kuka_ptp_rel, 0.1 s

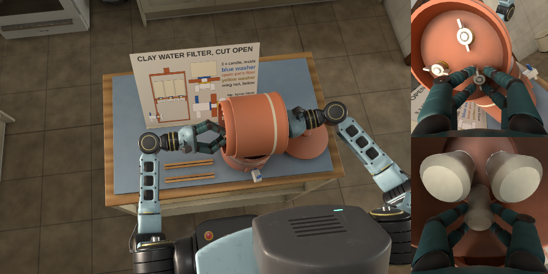R joints 14 45 -28 103 119 -64 16, 415 -77 1030, -3 97 -24, 100 0 -10, 35, tips 18 -26 130, 19 25 130, -19 24 130, -19 -24 130. L joints 2 13 -4 99 100 -84 -29, 414 50 1033, 1 -100 -4, -77 2 -63, 11, tips 18 14 131, 19 -14 131, -19 -14 131, -19 12 130. Torso joints 793. Base. Camera 110 136 1941, 32 -4 -95, -13 -99 0

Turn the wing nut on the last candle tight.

R: GRIP(20.2)
L: PTP_REL {A1 -0.08, A2 -0.50, A3 0.46, A4 0.15, A5 -0.57, A6 -0.41, A7 -12.17}
L: GRIP(10.0)
